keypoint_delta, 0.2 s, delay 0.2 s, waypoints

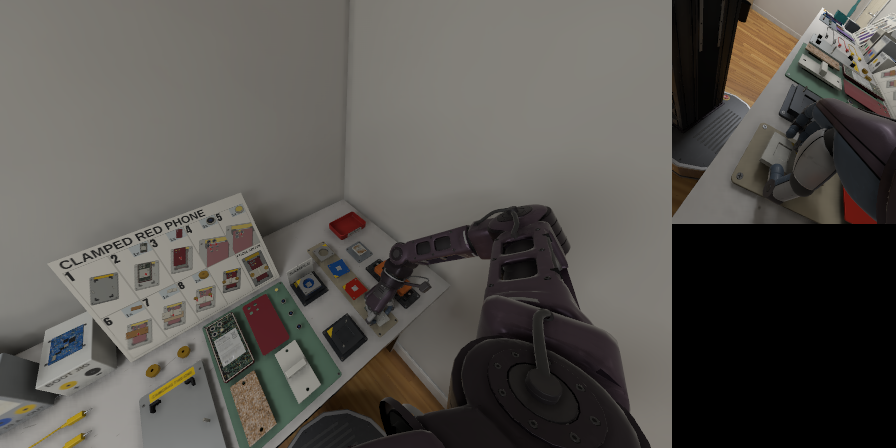R 127 642 269, 12 98 -18, -84 0 -54, 22, tips 13 15 91, 14 63 91, 5 37 62, -8 34 55, -18 33 50. Base. Head -28 44. Camera 658, 0 70 71, 100 0 0

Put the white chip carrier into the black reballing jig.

R501499500495500498502500503t500500500i501496500m500500500r499500499l501500500 B500500500
